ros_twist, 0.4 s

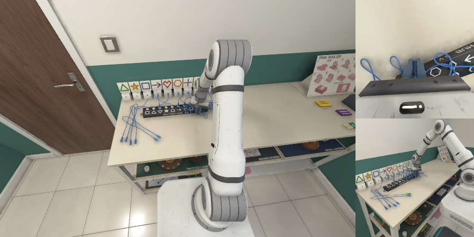R 594 -51 29, -1 1 -100, 34 94 0, 10. Base. Camera 1 143 687, 64 -6 -76, -9 -100 0

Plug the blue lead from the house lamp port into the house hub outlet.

twist: {linear: {x: -0.095, y: 0.066, z: 0.015}, angular: {x: 0.29, y: 0.54, z: -0.24}}
gripper: {position: 0.000}
cmd_vel: {linear: {x: 0.000, y: 0.000}, angular: {z: 0.000}}
